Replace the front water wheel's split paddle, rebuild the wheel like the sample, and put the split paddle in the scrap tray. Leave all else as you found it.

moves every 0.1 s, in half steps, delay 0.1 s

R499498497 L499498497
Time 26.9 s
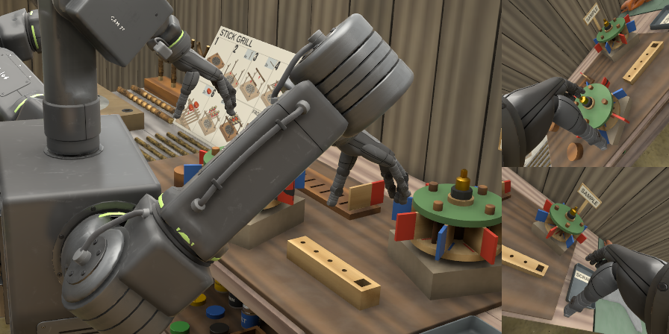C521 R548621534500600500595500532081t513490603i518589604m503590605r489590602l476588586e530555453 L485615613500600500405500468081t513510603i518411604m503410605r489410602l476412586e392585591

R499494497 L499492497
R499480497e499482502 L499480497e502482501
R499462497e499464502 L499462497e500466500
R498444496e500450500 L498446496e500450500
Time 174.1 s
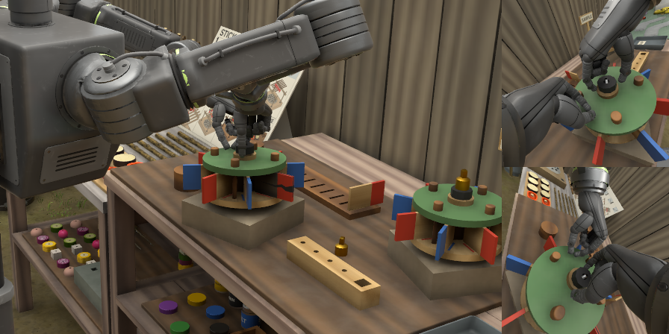C521 R504636629499600498524502597028t513512604i513567605m505536562r492534555l482533550e534563546 L497641643502591458400501498000t516468603i514454603m506463560r492466554l482467548e404581683

R499498502501628498500e436446611
R499498502501588498500
R500500500499546497500
hold
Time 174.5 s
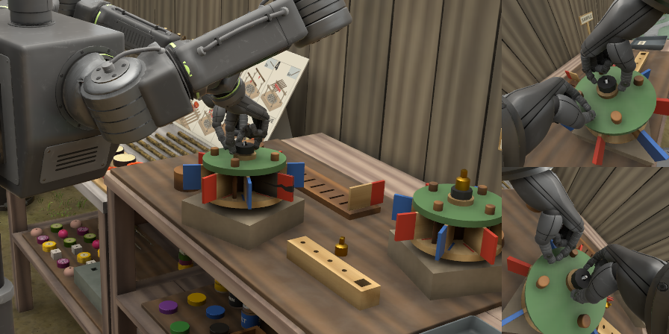C521 R504636630499600500582501557028t513512604i513567605m505536562r492533555l482533550e526557562 L497641643502591458400501498000t516468603i514454603m506463560r492466554l482467548e405581683

hold
hold
R501500498t500503500i500497500
Rt500505500i500495500e495490501
Ri500495500
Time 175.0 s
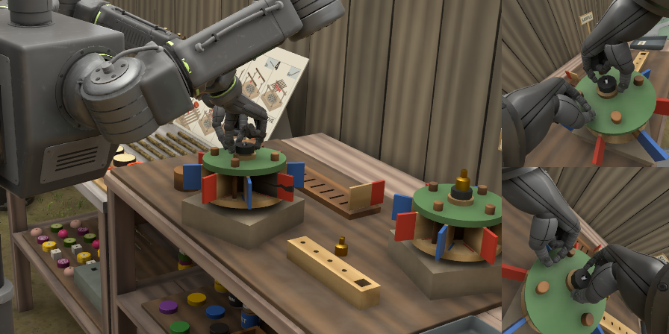C521 R504636629500600500586500551027t513512604i513567605m505536562r492533555l482533550e525556564 L497641643502591458400501498000t516468603i514454603m506463560r492466554l482467548e405581683

Rt500504500i500495500e491486504
Rt500504500i500495500
Rt500504500i500495500
Rt500501500i500499500
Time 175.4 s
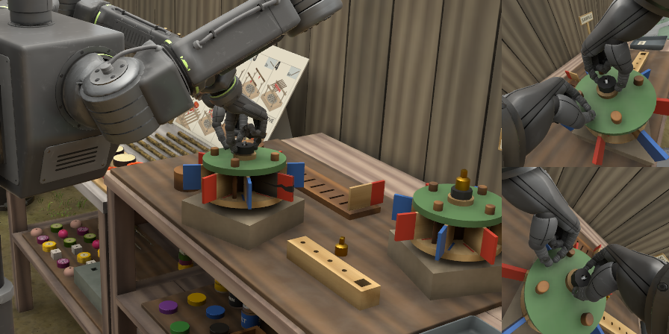C521 R504636629500600500586500552019t513517605i513561605m505536562r492533555l482533550e524554565 L497641643502591458400501498000t516468603i514454603m506463560r492466554l482467548e405581683

Rt500509498i501491498m500500499r500500499l500500499
Rt501518496i502483495m500500497r500500497l500500498
Rt502522494i503478493l501500498
Rm500500497l501500498
Rt502523493i503478493m500500497r500500498l501501498
Rr500500498
Rm500500497r500500498l500500498
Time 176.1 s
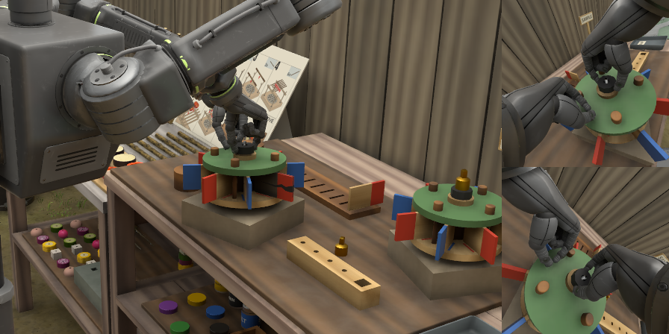C521 R504636629500600500586500552016t513519604i512559605m505536558r492533552l483533547e523554565 L497641643502591458400501498000t516468603i514454603m506463560r492466554l482467548e405581683

R501500498500490500500i504478493r500500498l500500498
R501500498500450500500
R501500498500406500500m500500498r500500498l500500498e534502429
R501500498502376501500
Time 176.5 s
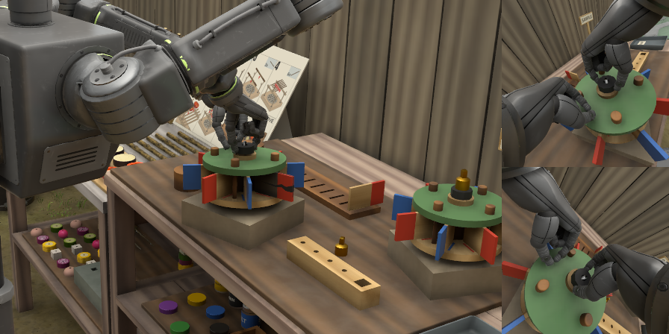C521 R504636629500600499581501558016t513519604i513559605m505536555r492533550l482534545e525554563 L497641643502591458400501498000t516468603i514454603m506463560r492466554l482467548e405581683

R501500498502368501500e541522408
R501500498502378501500m500501499r500501499l500501499e533526427
R501500498502394501500
R500500500502406501500e506500478
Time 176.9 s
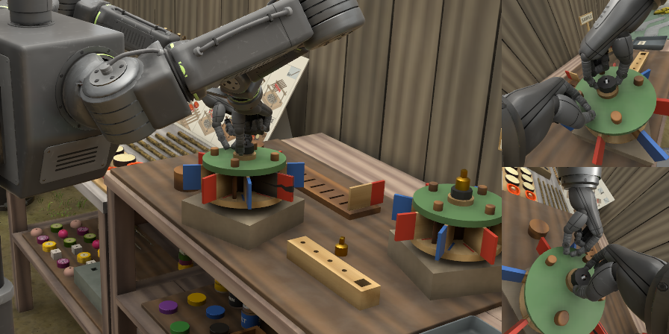C521 R504636629500600499521501598016t513519604i513559605m505537554r492534548l482534544e531557548 L497641643502591458400501498000t516468603i514454603m506463560r492466554l482467548e404581683

R502500501502412501500
R501500503502414501500t501521494m500501499r499501499l500501499
R502500501502412501500
R500500500501398503500
